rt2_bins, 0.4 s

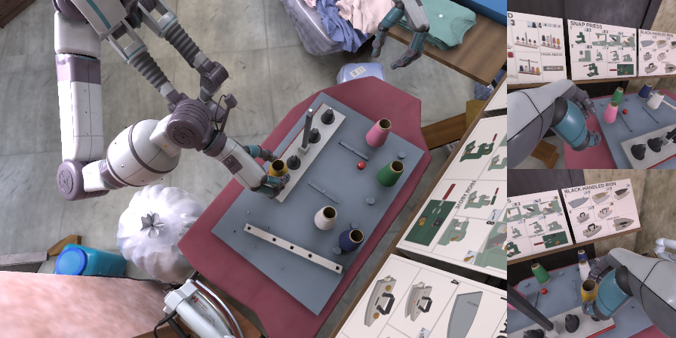R 787 -187 951, 28 56 -78, 89 -46 -1, 37, tips 21 28 153, 34 85 154, 9 87 154. L 810 242 983, 3 -59 -80, -100 -5 0, 39, tips 21 -28 153, 34 -88 154, 9 -87 154. Base. Camera 978 -395 1736, -28 20 -94, 74 67 -8

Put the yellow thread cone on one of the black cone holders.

0 128 128 101 128 128 128 208 128 128 128 128 128 128 128 128 128 128 128 128 128 128 128 172 128 128 128 128 128 128 128 128 128 128 128 128
